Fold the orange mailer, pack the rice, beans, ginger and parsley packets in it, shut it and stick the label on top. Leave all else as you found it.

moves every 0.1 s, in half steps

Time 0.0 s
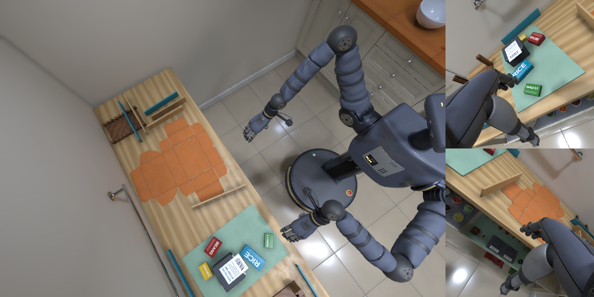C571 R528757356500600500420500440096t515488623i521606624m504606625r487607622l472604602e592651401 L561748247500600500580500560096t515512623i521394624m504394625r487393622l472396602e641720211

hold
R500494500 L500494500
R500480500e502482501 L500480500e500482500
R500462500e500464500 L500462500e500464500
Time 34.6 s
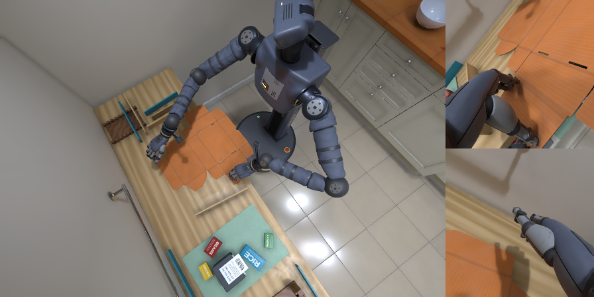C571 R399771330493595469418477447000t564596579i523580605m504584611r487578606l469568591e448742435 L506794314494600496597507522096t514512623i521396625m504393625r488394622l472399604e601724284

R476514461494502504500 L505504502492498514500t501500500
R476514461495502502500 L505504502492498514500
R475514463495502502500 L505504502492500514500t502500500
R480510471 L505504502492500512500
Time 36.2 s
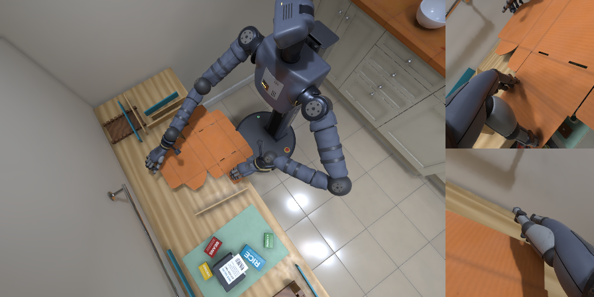C571 R393789320490593464418472449000t564596579i523580605m504584611r487578606l469568591e455744421 L507793314483598488596520521096t515513622i521396625m504393625r488394622l472398604e606726286

R529526519e504526535 Lm500502500
R532496526e495520546 L500508500502500495500t506497501
R528470521503500499500 L496510498507500490500t505496502
R522448514504498495500 L495514498512498483500t506496501e475492491
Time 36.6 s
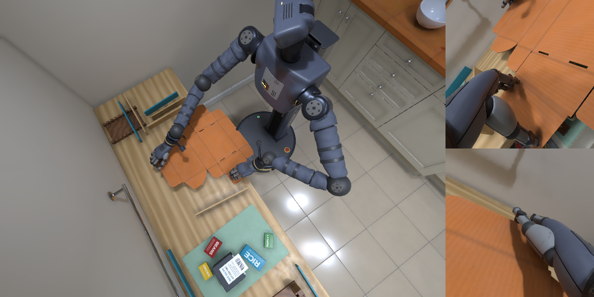C571 R399786325490593465418473449000t564596579i523582605m504584611r487578606l469568591e454748429 L507794314487599491597514521096t515513622i521396625m504394625r488394622l472398604e604726285

R521434507505498494500 L495520496516498479500t505496501
R526422510506498492500 L497522497518498475500t505495501
R535414516507496490500i501498500 L497524497518498475500
R543410522507496490500i501498500 L499524497514498480500
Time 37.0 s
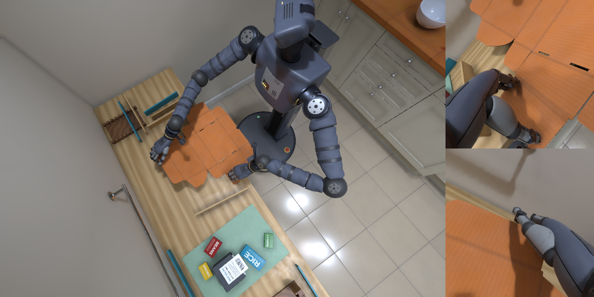C571 R406768329497595469418480447000t564596579i523582605m504584611r487578606l469568591e450744433 L505794314501600502598499522096t519509623i521396625m504396623r488394622l472398604e599723283

R548416524508496488500i500497500e476470520 Lt499501500
R554422526509496489500 Lt496503500m500500503
R559426531509496489500 L507530499506500487500i500498499
R564432533509496489500 Lm500500504
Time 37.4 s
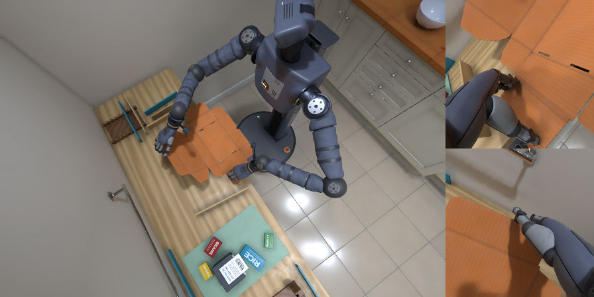C571 R419751337505596474418489444000t564596579i523580605m504584611r487578606l469569591e446738437 L505794314501600502598498521096t516512623i521397625m503396623r488394622l472398603e598723283

R567438537510496487500 Li500497499m500499504
R570444538510496487500 L507530499506498487500t499500500m501498504
R572450539509496489500i500501500l500499500 Li500497499m501497503
R577456539513496491500 Lm501496503
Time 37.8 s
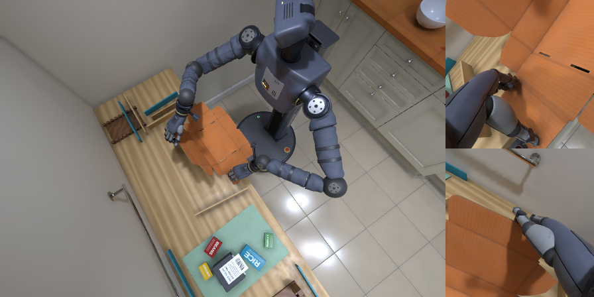C571 R436738347513597481419499441000t564596579i523579605m504584611r487578606l468569591e444734439 L505793314500600502598499522096t515512623i521394624m504396625r488394622l472398603e598723283

R578462542518496490500e490474493 Lm501495503
R581470543519496493500i500501500l500499500e484456497
R581478543522498495500e477436503 Lm501494502
R583486544524498495500e477426503
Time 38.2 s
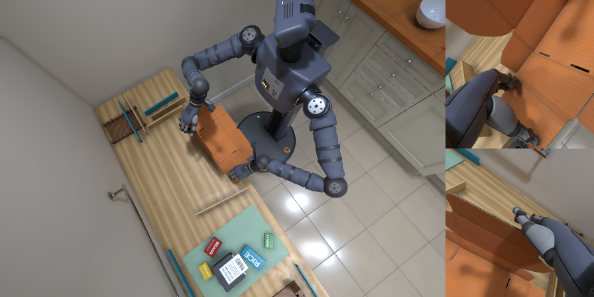C571 R455732358517598495420511441000t564596579i523580605m504584611r487578606l468569591e440726439 L505793314500600502598500522096t515512623i521394624m504396626r488394622l472397603e599723283

R583494544525498498500e482420496 Lm501493501
R583506544527498499500l500498500e488422488
R584516542528500497500e490426482 Lm501493500
R583528540528500497500e496432474 Lm501492500
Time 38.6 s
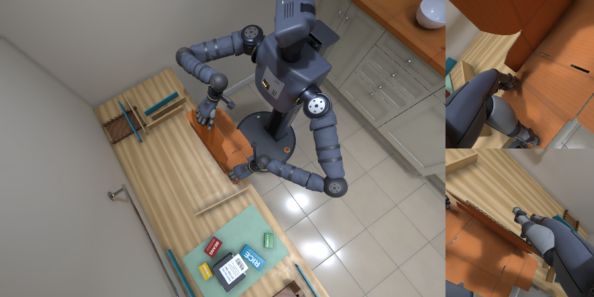C571 R474734370517598514421522443000t564596579i523580605m504584611r486579606l468568591e437709437 L506793314500600502598500522096t515512623i521394624m504395626r488394622l472397603e599723283

R577540539529500500500e502434466 Lm501492500
R573550537528502497500l500501500e507436464 Lm501492500
R569560536524502495500e510446463
R553572528520502494500e514460465 Lm501492500
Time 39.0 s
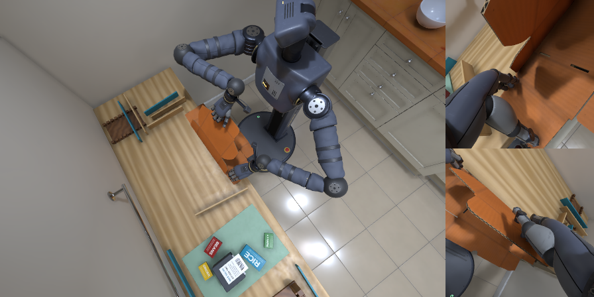C571 R491745380518593532421533449000t564596579i523580605m504584611r486578606l468568591e439696429 L506793314500600502597499522096t515512623i521394624m504395625r488394622l472397603e599723283

R536586518519502493500m501500500e511468470 Lm501492500
R512590499511502494500e505498478
R485586476502500496500e500530491 Lm501491500
R465580456495500498500e499544497
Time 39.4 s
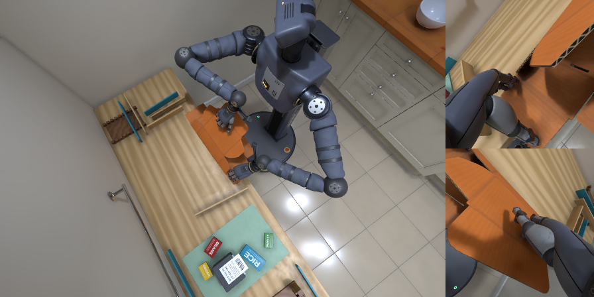C571 R493763379521591537421538452000t564596579i523580605m505584611r486578606l468568591e440695424 L506793314500600502597499522096t515512623i521394624m504394625r488394622l472397603e599723283

R452574446491500500500e497542501
R447566443490498502500
R445560447491498500500e499544508
R444554453494500499500m499501501e498540510
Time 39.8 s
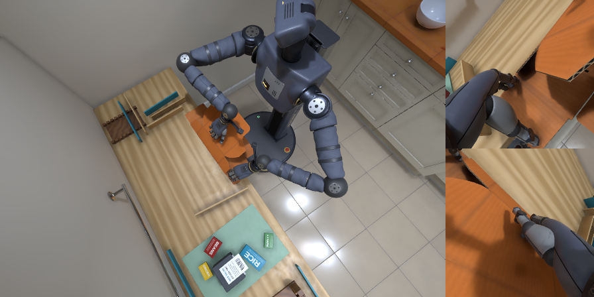C571 R482776368520593531421534449000t564596579i523580605m505583610r486578606l468568591e440704425 L506793314500600502597499522096t515512623i521394624m504394625r488394622l472397603e599723283

R446548458
R458544468m499502502 Lm501491500
R473542481m500503503
R490540493m500504504
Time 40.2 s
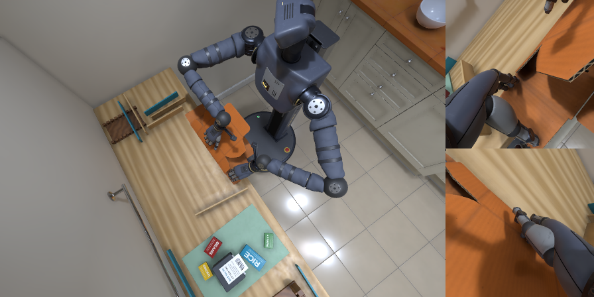C571 R475783362519593530421533449000t564596579i523580605m504580608r486578606l468568591e440709425 L506793314500600502597499522096t515512623i521394624m504394625r488394622l472397603e599723283

R502542501 Lm501491500
R506548505m501509506
R509554509m501512508
R511552509m501514510
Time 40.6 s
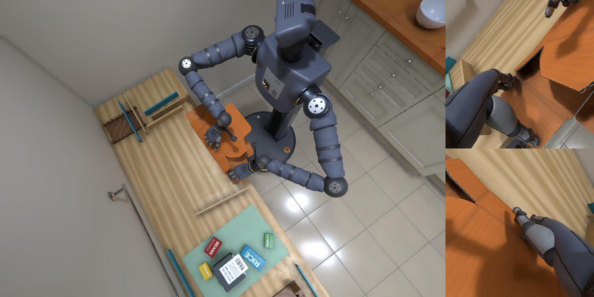C571 R475787362517595527419529448000t564596579i523576601m504576604r486578606l468568591e441711425 L506793314500600502597499522096t515512623i521394624m504393625r488394622l472397603e599723283

R512546508508498493500i501506505m501517511 Lm501492501
Ri501507506m502518512
Rm502520512
Ri501508506m502521512
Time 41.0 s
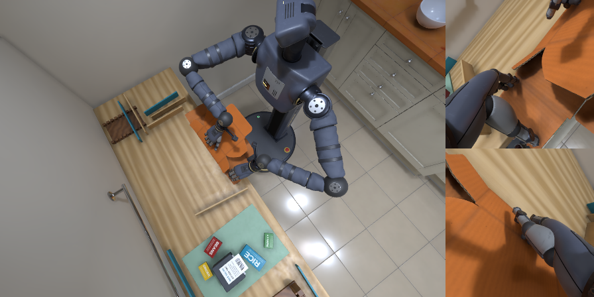C571 R475787362516595527419528448000t564596579i523577602m505578605r486578606l468568591e441712424 L506793314500600502597499522096t515512623i521394624m503393625r488394622l472397603e599723283

Rm502521511
Ri501509506 Lm502493500
Ri501510506m501521511
Ri501510506m501520510
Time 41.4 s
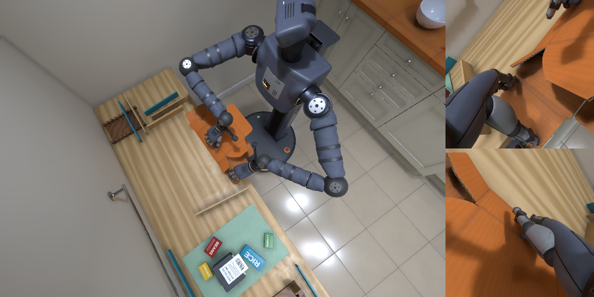C571 R476787362516595527419528448000t564596579i523578603m505580606r486578606l468568591e441712424 L506793314500600502597499523096t515512623i521394624m503392625r488394622l472397603e599723283

Ri501511507m501520510
Ri501510506 Lm502494501
Ri501510506m501519509
Ri501510506 Lm503495501
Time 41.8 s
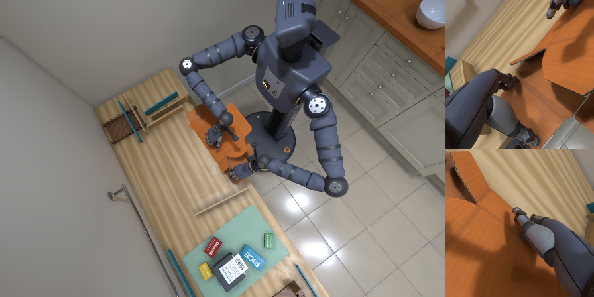C571 R476787362515595526419528448000t564596579i523580604m505581607r486578606l468568591e441712424 L506793314500600502597499523096t515512623i521394624m504392625r488394622l472397603e599723283

hold
Ri501510505m501519508
Ri502511505 Lm502496500
Rm501518507
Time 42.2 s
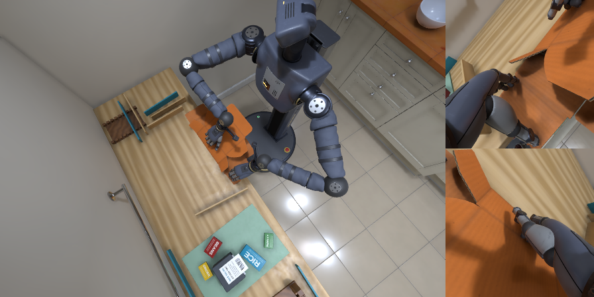C571 R476787363516595527419528448000t564596579i523580605m505581608r486578606l468568591e441712424 L506793314500600502597499523096t515512623i521394624m504392625r488394622l472397603e599723283

hold
hold
hold
Lm502497502
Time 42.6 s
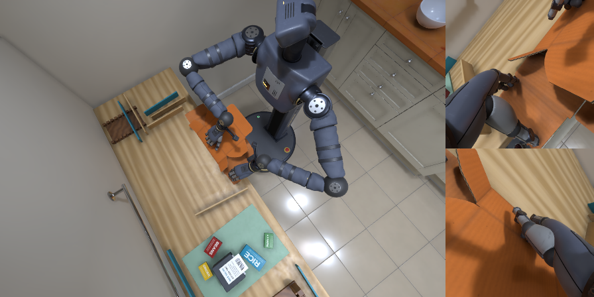C571 R476787363516595527419528448000t564596579i523580605m505582608r486578606l468568591e441712424 L506793314501600502597499523096t515512623i521394624m504392625r488394622l472397603e599723283

hold
Ri502511505
Rm500517507
Lm502497501
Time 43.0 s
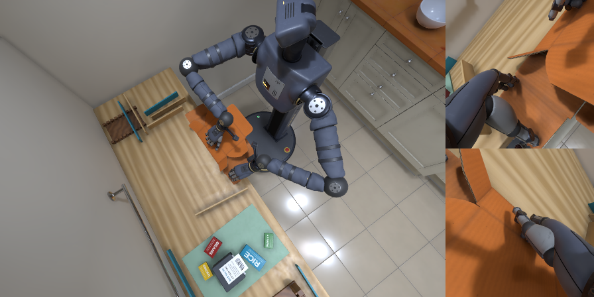C571 R476788363516595527420528448000t564596579i523580605m505582608r486578606l468568591e441712424 L506793314500600502597499523096t515512623i521394624m504393625r488394622l472397603e599723283

hold
hold
Ri502512504 Lm502498501
Rm500516507
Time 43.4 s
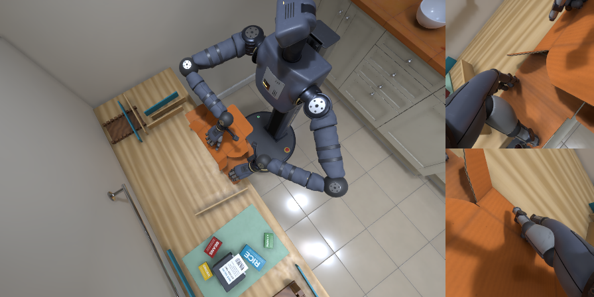C571 R477788363516595527420529448000t564596579i523580605m505582608r486578606l468568591e441712424 L506793314500600502597499523096t515512623i521394624m504393625r488394622l472397603e599723283

Lm502498502
hold
Ri502511504m500516507 Lm502498502
hold
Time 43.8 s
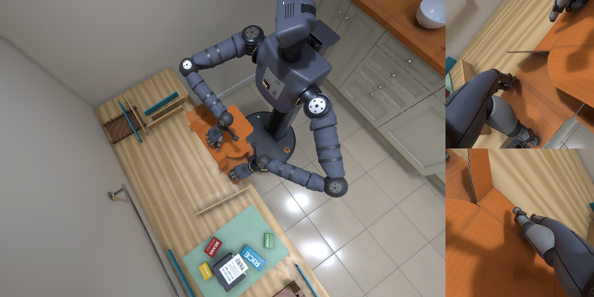C571 R477788363516595527420529448000t564596579i524584606m505585609r486578606l468568591e441712424 L506793314500600502597499523096t515512623i521394624m504393625r488394622l472397603e599723283

Rm500516507
Ri501506502m500512506
Ri501504502
Ri500503502m500510506
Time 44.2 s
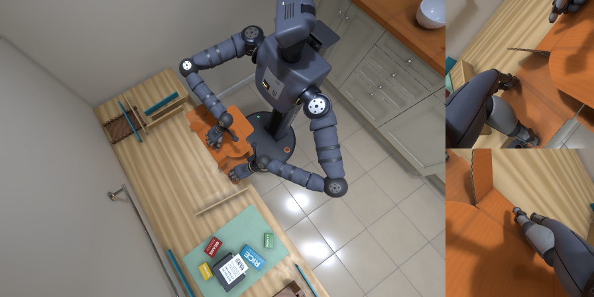C571 R476789362517595528420529448000t564596579i524586607m505587610r486578606l468568591e441712424 L506793314500600502597499522096t515512623i521394624m504394625r488394622l472397603e599723283

Ri500501502
Ri500500501m500509507
hold
Ri499499501m501509506
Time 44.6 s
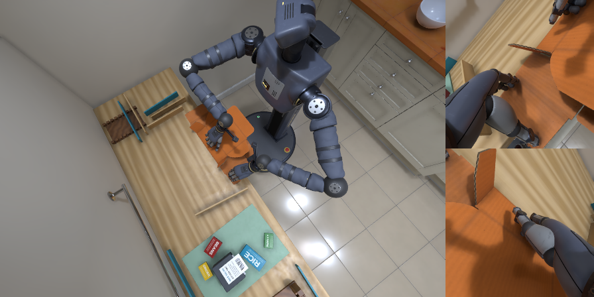C571 R476789362517594528420530448000t564596579i524585607m505585611r486578606l468568591e441713424 L506793314500600502597499522096t515512623i521394624m504394625r488394622l472397603e599723283

R499524506i499499500 Lm501497501
Ri499498500m501509506
Ri499497499m500509506 Lm501496501
Ri500497498
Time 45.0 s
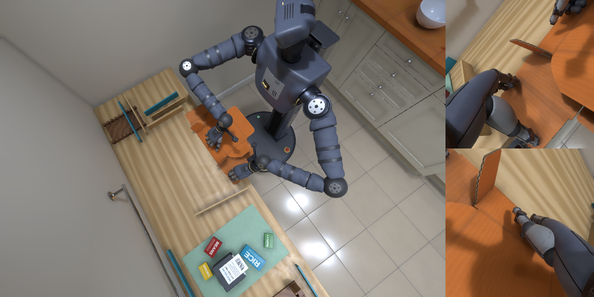C571 R476790362517594529420530448000t564596579i523583607m505585611r486578606l468568591e441713424 L506793314500600502597499522096t515512623i521394624m504394625r488394622l472397603e599723283

Ri500497498
Rm500508506
hold
Rm499508506
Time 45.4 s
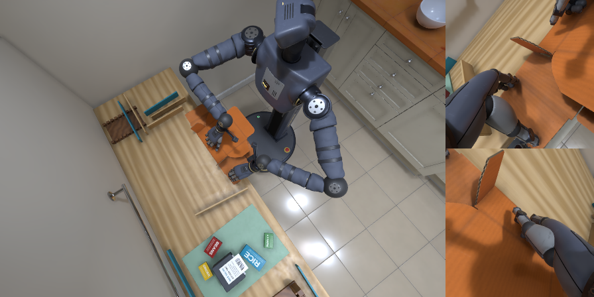C571 R476790362517594529420531448000t564596579i523581605m505585611r486578606l468568591e441713424 L506793314500600502597499522096t515512623i521394624m504394625r488394622l472397603e599723283

Lm501495501
Rm499508506
hold
hold
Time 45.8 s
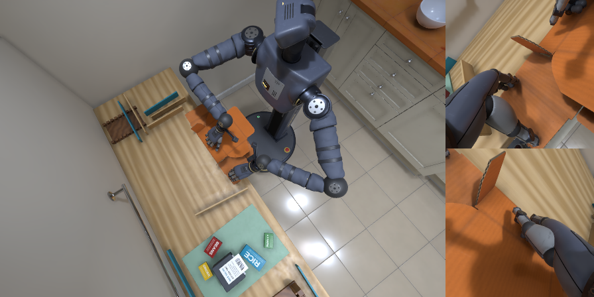C571 R476790362517594529420531448000t564596579i523580605m505585611r486578606l468568591e441713424 L506793314500600502597499522096t515512623i521394624m504394625r488394622l472397603e599723283

Rm499507506
hold
hold
R496496505505502494500 Lm500495501
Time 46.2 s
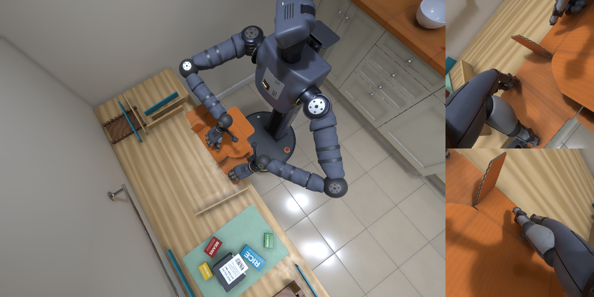C571 R476789362518594529421531448000t564596579i523580605m505585612r486578606l468568591e441713424 L506793314500600502597499522096t515512623i521394624m504394625r488394622l472397603e599723283

R495472502505504494500m500507505
R488466497e495474506 Lm500494501
R487468494m500503501
R500474500m500501501
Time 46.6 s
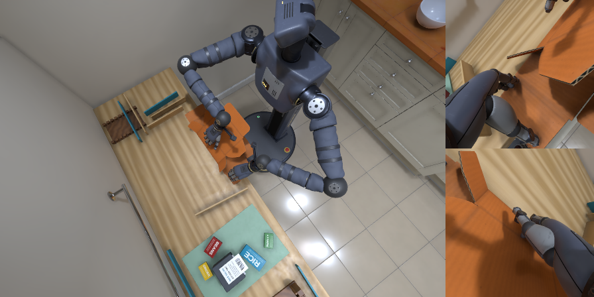C571 R475782363520593530420533450000t564596579i523580605m505593617r486578606l468568591e440708425 L506793314500600502598499522096t515512623i521394624m504395625r488394622l472397603e599723283

R517476510m500498500 Lm501493501
R538466524502500496500m500496499
R554452535505502494500m500495498 Lm501492501
R555438538m500495497
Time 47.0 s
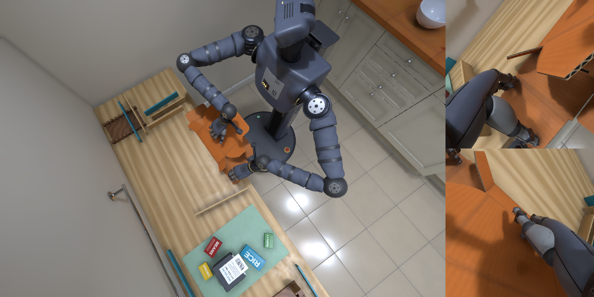C571 R485772370522592531421536451000t564596579i523580605m505589615r486578606l468568591e440705425 L506793314500600502598499522096t515512623i521394624m504395625r488394622l472397603e599723283

R549426533m500496497e501458494 Le485508500
R537420525499498497500m500495496e504450495 Lm501491500
R525416518498498499500m500497497
R503414508493500501500
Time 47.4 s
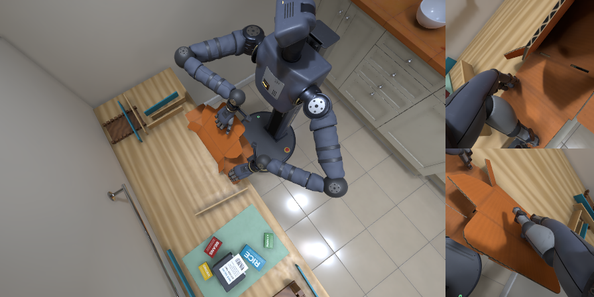C571 R493754376522593530421534450000t564596579i523580605m505584611r486578606l468568591e440695425 L506793314500600502598499522096t515512623i521394624m504395625r488394622l472397603e599723283

R481414498488500503500 Lm501491500
R457418487482498505500
R440426477480498506500 Lm501491500
R424440468477500507500
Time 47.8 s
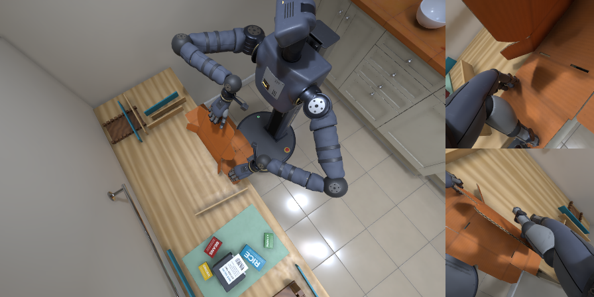C571 R484736372517597516420523445000t564596579i523580605m505584611r486578606l468568591e439686434 L506793314500600502597499522096t515512623i521394624m504394625r488394622l472397603e599723283

R416454462477500507500
R417468460479500504500
R422478463483500503500e495504541 Lm501490500
R430486466485500504500e499500532
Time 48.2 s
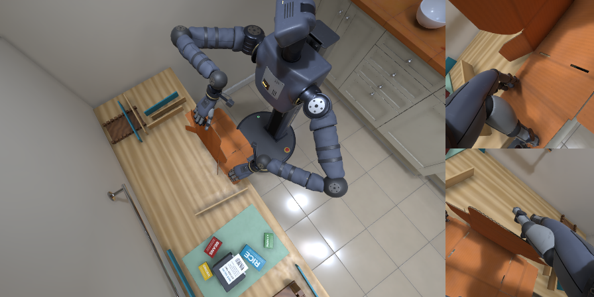C571 R468729365513599501419512442000t564596579i523580605m505584611r486578606l468568591e437686445 L506793314500600502597499522096t515512623i521394624m504394625r488394622l472397603e599723283

R434488472487502505500e498504530
R438472487483502503500 Lm501490499
R439458508480500504500 L503528499
R443466540485498504500 L503518499
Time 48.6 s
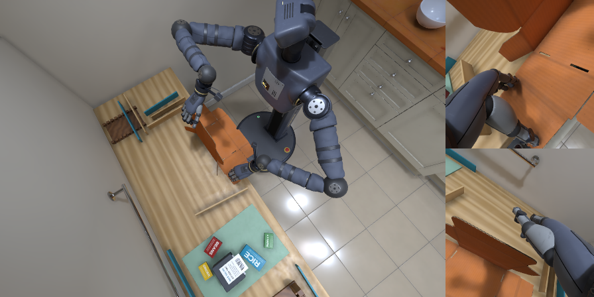C571 R457723363511599490419503442000t564596579i523580605m505584611r486578606l468568591e436687455 L506793314500600502597499522096t515512623i521394624m504394625r488394622l472397603e599723283

R446484566495496502500 L503506499m501490500
R450500581499494502500 L500492500
R456510588501492503500 L497478501504502491500m500497500
R465522587503492503500e533520603 L496464509502508495500m499505500
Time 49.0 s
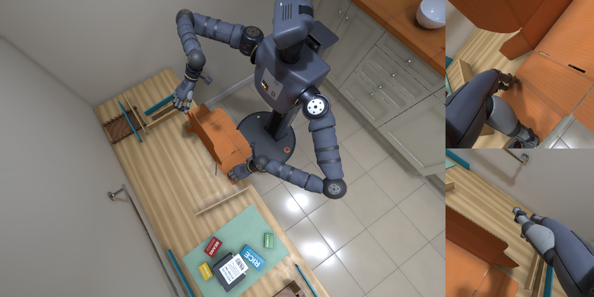C571 R444722382509599488422499438000t564596579i523580605m505584611r486578606l468568591e440691478 L506790314506600505598493521096t515512623i521394624m505385625r488394622l472397603e598721283

R474536583503492503500 L496460518499512497500m499509500
R482552573503492503500 L495460526498518499500e487482494
R488566565503492503500 L492460533498524499500m500504500e481482494
R495578559504492506500 L489460539498528499500e479484493
